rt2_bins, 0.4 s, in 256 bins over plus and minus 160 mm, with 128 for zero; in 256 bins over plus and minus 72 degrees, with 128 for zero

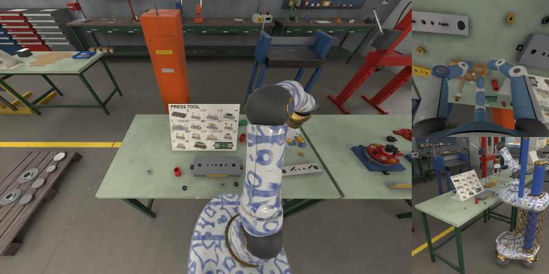R 438 -223 1040, -1 0 -100, 32 95 -1, 31, tips 0 -24 147, 20 12 147, -20 12 147. Base. Head 0 50. Camera 17 151 1604, 65 0 -76, 0 -100 0

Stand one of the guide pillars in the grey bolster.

0 201 145 128 128 127 123 199 128 128 128 128 128 128 128 128 128 128 128 128 128 128
